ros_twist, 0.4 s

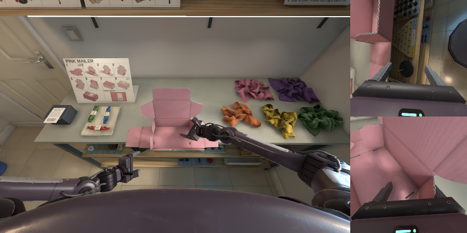R 521 -70 876, 51 55 -66, 82 -55 17, 89. L 324 205 855, 56 -29 -78, -81 -1 -58, 91. Base. Head 0 54. Camera 123 0 1562, 58 0 -81, 0 -100 0

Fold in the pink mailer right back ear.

right_twist: {linear: {x: 0.000, y: 0.000, z: 0.000}, angular: {x: 0.00, y: 0.00, z: 0.00}}
right_gripper: {position: 0.090}
left_twist: {linear: {x: 0.015, y: 0.001, z: -0.133}, angular: {x: 0.05, y: -0.36, z: 0.03}}
left_gripper: {position: 0.091}
cmd_vel: {linear: {x: 0.000, y: 0.000}, angular: {z: 0.000}}
head: {pan: 0.00, tilt: 0.00}
